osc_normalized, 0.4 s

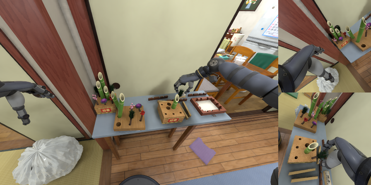R 588 -295 201, 0 0 -100, 38 92 0, 36, tips 15 20 124, 23 71 125, 7 72 126, -10 42 58, -22 41 53. L 377 360 331, 0 0 -100, -100 0 0, 96, tips 15 12 123, 21 -106 124, 4 -106 125, -13 -107 122, -28 -104 102. Camera 143 10 601, 74 -4 -67, -5 -100 1

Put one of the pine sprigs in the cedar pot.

[0.001, -0.005, -0.067, 0.000, 0.000, 0.000, 0.55, 0.000, 0.000, 0.000, 0.000, 0.000, 0.000, 0.000, 0.000, 0.000, 0.000, 0.000, 0.000, 0.000, 0.000, 0.000, 0.000, 0.000, 0.000, 0.000, 0.000, 0.000, -1.00, 0.000, 0.000, 0.000, 0.000, 0.000, 0.000, 0.000, 0.000, 0.000, 0.000, 0.000, 0.000, 0.000, 0.000, 0.000]
